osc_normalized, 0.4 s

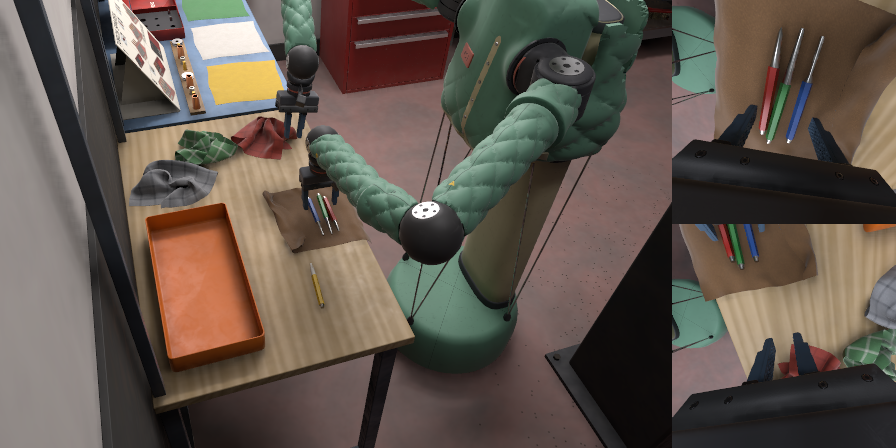R 617 -130 982, 17 18 -97, 98 0 17, 26. L 591 62 881, 1 0 -100, 100 0 1, 73. Base. Camera 966 1176 2011, -25 -65 -72, -95 31 5

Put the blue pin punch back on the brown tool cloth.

[0.000, 0.000, 0.000, 0.000, 0.000, 0.000, 0.53, -0.021, 0.013, -0.006, 0.000, 0.000, 0.000, -0.32, 0.000, 0.000, 0.000]
